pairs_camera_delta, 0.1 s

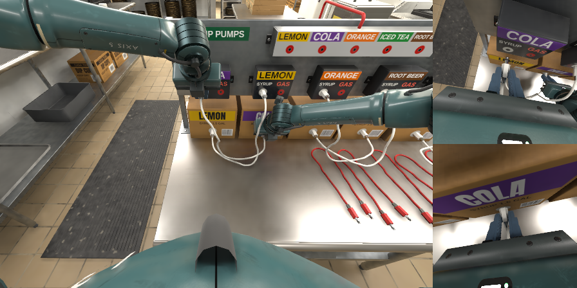R 185 -41 691, 1 16 99, 100 1 -1, 16. L -45 -147 522, 0 16 99, 100 1 0, 16. Base. Head 0 46. Camera 519, 0 -70 -72

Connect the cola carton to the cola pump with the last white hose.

R: position x=+0 y=+1 z=-1 rotation rx=+0.2 ry=+0.0 rz=+0.1 grip=-16 | L: position x=+0 y=+1 z=+4 grip=-16 | base forward=+0 left=+0 turn_left=+0.0 | head pan=-0.1 tilt=-0.1
